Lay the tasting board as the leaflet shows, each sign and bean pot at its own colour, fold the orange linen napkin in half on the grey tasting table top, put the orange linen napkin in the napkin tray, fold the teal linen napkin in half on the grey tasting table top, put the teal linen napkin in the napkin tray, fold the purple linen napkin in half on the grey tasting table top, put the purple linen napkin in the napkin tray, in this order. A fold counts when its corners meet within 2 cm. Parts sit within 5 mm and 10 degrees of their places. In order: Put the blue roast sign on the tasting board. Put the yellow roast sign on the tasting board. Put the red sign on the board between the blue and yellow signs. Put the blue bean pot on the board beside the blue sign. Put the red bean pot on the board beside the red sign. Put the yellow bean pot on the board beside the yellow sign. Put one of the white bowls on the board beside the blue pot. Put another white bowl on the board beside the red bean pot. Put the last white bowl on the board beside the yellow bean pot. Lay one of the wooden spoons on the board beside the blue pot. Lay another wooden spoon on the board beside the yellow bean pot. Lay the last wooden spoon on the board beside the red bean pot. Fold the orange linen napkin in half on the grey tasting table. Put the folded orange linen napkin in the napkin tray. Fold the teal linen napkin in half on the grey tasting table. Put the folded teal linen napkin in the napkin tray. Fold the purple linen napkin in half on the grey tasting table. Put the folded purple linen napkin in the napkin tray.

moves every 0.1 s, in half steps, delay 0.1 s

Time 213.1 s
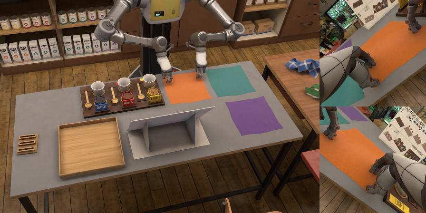C547 R524846634501600499533499406041t514520634i526576635m507578635r489543572e430770653 L575846646500600499489501599042t513480635i526422636m507422636r489457572e644814721

Rt501504500i500496500m500495500 Lt500499500i500506500m500506500
Rt500501500i500499500m499500500 Lt501492498i500503499m500503499r500500499
Rt501513498i499494499m500496499r500500498 L499506498499498498500t502480495i499509498m500508497r500500497
R500506500t502524494i498490497m500491496r500500497 Lt503468491i498512496m499512495r500500497
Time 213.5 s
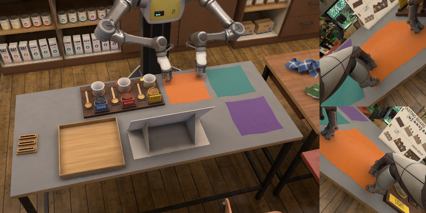C547 R524846634500600499533499406034t514521634i526571635m506572635r489543572e430770653 L575846646500600499489501599033t514479634i526430635m507429635r489457571e644814721

Rt503532491i498487496m500487495r500500497 Lt503471492i498511497m499511496r500500497
R500504500497502500500t503527491i499490497m499490496r500500497 Lt500484495i499508498m500508498r500500497
Rt500512496i500493499r500500497 Lt498497500m500503500r500500497
Rt498503500m500497500r500500497 Lt496518506i502490503m501489504r500500504
